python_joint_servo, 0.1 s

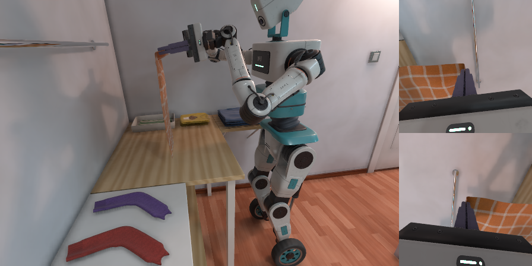R joints 94 47 -70 123 30 -73 -20, 602 -137 1304, 98 17 -14, -14 0 -99, 2. L joints 64 27 -33 123 19 -86 -49, 600 133 1304, 97 -18 -14, 14 0 99, 2. Torso joints 398. Base. Camera 563 1003 1322, -9 -91 -40, -99 13 -6
right.servo_j([1.642, 0.821, -1.223, 2.141, 0.521, -1.267, -0.349])
right.gripper.move(0.002)
left.servo_j([1.113, 0.474, -0.577, 2.148, 0.328, -1.498, -0.861])
left.gripper.move(0.002)
torso.move(0.398)
base.move(0.000, 0.000, 0.000)

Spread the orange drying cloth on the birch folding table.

right.servo_j([1.630, 0.795, -1.229, 2.052, 0.518, -1.209, -0.381])
right.gripper.move(0.000)
left.servo_j([1.127, 0.461, -0.586, 2.056, 0.331, -1.435, -0.885])
left.gripper.move(0.000)
